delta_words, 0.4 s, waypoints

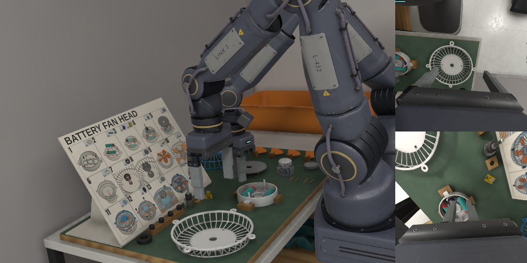R 56 496 1285, 1 100 0, -57 0 82, 24. L -8 404 1019, 0 100 0, -55 0 -84, 110. Base. Camera 590, -3 27 96, 99 11 0

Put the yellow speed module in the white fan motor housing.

R left 80 down 5 away 47 cw 28 open 1 L right 0 tipaway 0 B500501500
